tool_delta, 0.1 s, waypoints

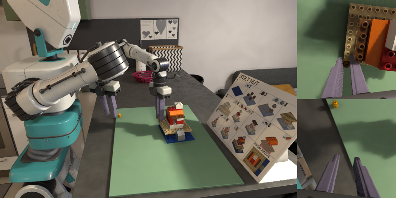R -181 408 854, 8 98 19, 92 0 -40, 31. L 48 453 901, 0 100 0, 45 0 -89, 14. Base. Camera 1415, -1 37 93, 100 2 0

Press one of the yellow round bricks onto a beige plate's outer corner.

R500500500500500501500 L501501501500500500486 B501500500
